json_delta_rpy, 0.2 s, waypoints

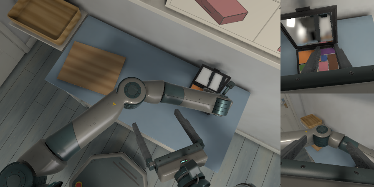R 467 38 411, 39 81 -45, 85 -50 -17, 128. L 806 -77 38, 46 10 -88, 21 -98 0, 44. Base. Camera 368 23 1045, 20 17 -97, 64 -77 0

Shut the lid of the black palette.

{"right": {"rotation": {"roll": -0.1, "pitch": -0.1, "yaw": 0.0}}, "left": {"position": {"x": 0.2, "y": 2.4, "z": 20.3}, "rotation": {"roll": 0.1, "pitch": 0.2, "yaw": 0.0}}, "base": {"forward": -0.3, "left": 0.0, "turn_left": 0.0}}
